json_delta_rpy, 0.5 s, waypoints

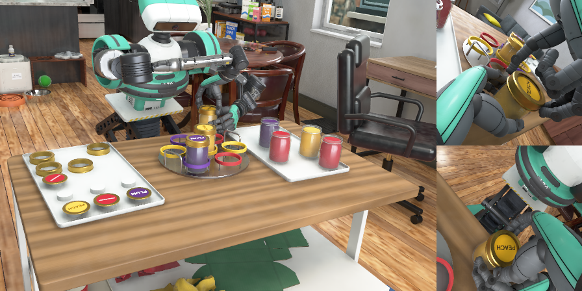R 419 2 102, -1 1 -100, -99 -16 1, 68, tips 16 6 124, 24 88 125, 6 88 125, -10 40 65, -21 39 59. L 419 2 53, -33 -91 -25, -94 35 -2, 59, tips 15 -10 124, 21 -84 125, 4 -85 126, -13 -85 122, -26 -80 109. Base. Camera 1612 -965 580, -71 60 -37, 63 77 6

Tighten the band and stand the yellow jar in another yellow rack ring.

{"right": {"position": {"x": 0.5, "y": -0.2, "z": -0.2}, "rotation": {"roll": -0.1, "pitch": -0.1, "yaw": -2.6}, "grip": 0.52, "thumb": {"thumb_x": 0.6, "thumb_y": 23.1, "thumb_z": -1.8}, "index": {"index_x": -1.0, "index_y": -11.7, "index_z": 0.0}, "middle": {"middle_x": 0.0, "middle_y": -10.9, "middle_z": -1.2}, "ring": {"ring_x": 0.1, "ring_y": -0.1, "ring_z": -5.5}, "little": {"little_x": 1.3, "little_y": 0.4, "little_z": -4.1}}, "left": {"position": {"x": 0.4, "y": 0.2, "z": -0.2}, "rotation": {"roll": -0.2, "pitch": 0.3, "yaw": 0.0}, "grip": 0.47, "thumb": {"thumb_x": 1.6, "thumb_y": -41.0, "thumb_z": -10.9}, "index": {"index_x": -0.4, "index_y": 22.5, "index_z": -3.1}, "middle": {"middle_x": 0.2, "middle_y": 13.3, "middle_z": -2.7}, "ring": {"ring_x": 0.4, "ring_y": 6.3, "ring_z": -0.3}, "little": {"little_x": -2.0, "little_y": 0.0, "little_z": 0.0}}}
